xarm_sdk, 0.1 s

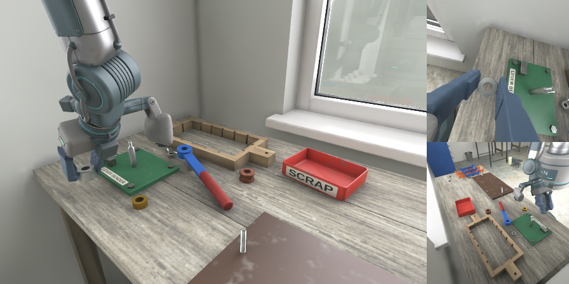R 574 151 63, 23 56 -80, 92 -39 0, 35. Camera 226 -277 333, 84 36 -42, 38 -92 -3
arm.set_servo_cartesian([573.7, 150.6, 63.5, -179.9, -37.2, 67.3])
arm.set_gripper_position(329)

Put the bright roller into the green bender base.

arm.set_servo_cartesian([586.2, 147.9, 99.5, -179.7, -37.2, 67.3])
arm.set_gripper_position(0)
